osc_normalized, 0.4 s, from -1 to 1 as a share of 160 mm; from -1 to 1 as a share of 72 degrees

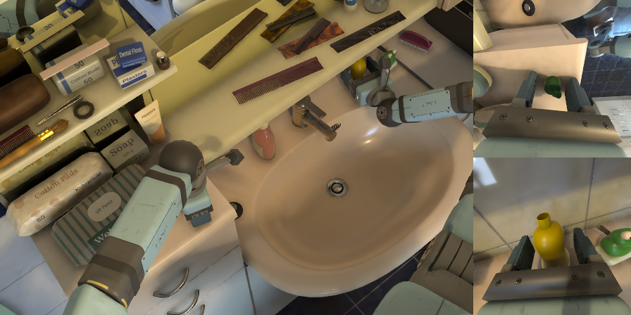R 484 -805 55, 85 -53 -8, -53 -85 0, 69. L 517 -157 313, 0 0 -100, -82 57 0, 51. Camera 112 154 1322, 34 -38 -86, -83 -55 -8

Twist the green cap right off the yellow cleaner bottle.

[-0.163, 0.104, 0.024, 0.000, 0.000, 0.000, -0.47, -0.008, 0.000, 0.131, 0.000, 0.000, 0.000, -0.10]
